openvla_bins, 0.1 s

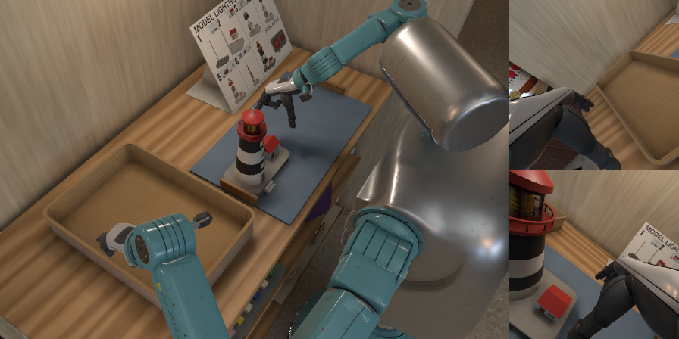R 54 -150 1232, -10 73 67, -85 -42 33, 70, tips 15 -13 123, 16 102 125, 6 43 74. L -212 169 797, -4 64 77, 84 43 -32, 96, tips 15 12 123, 21 -106 124, 4 -106 125. Base. Camera 975, 4 -64 -77

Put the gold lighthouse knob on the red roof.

130 124 132 128 126 126 164 128 133 129 128 124 129 128 128 128 128 128 128 128 128 128 255 128 128 128 128 128 128 128 128 128 128 128 128
